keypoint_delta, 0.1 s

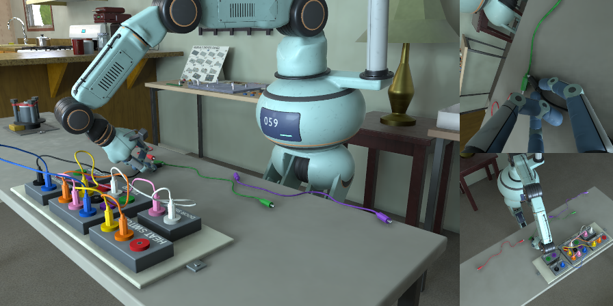R -219 342 1056, 57 64 51, -48 77 -43, 22, tips 0 28 103, 13 6 146, -14 6 146. Base. Camera 1068, 0 28 96, 100 1 0

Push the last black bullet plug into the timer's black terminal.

R500501500501497502497504498t500500499i500507502m500506502 B500500500
